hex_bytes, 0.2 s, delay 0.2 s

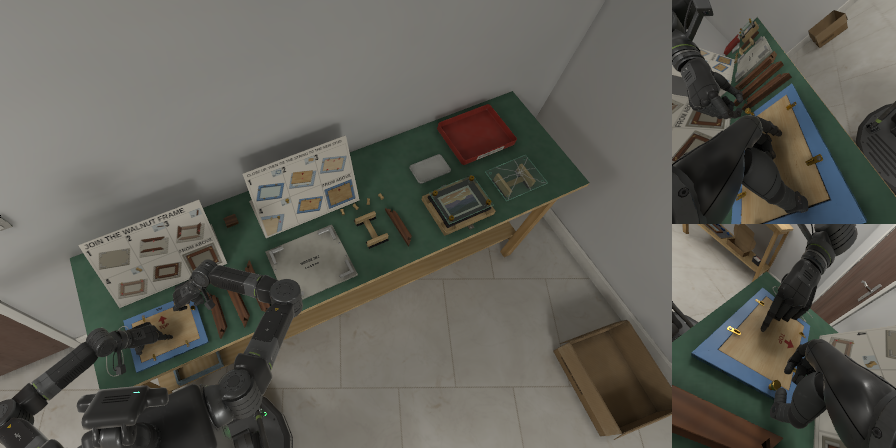R -500 1655 520, 0 100 1, -93 1 -38, 13, tips 17 27 107, 17 66 108, 7 43 75, -10 40 66, -22 39 60. L -615 1684 388, 0 100 0, -87 0 -49, 69, tips 15 11 123, 15 -102 124, 6 -44 74, -10 -40 66, -21 -39 60. Base. Camera 1709, 1 89 46, 100 -1 0

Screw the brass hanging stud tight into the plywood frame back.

7FB7FE81E803810655E337F678D8327EA88683A8018008218008008227FF8008248008008008008008006F7800800800800800800800800800800800800800800800800800800
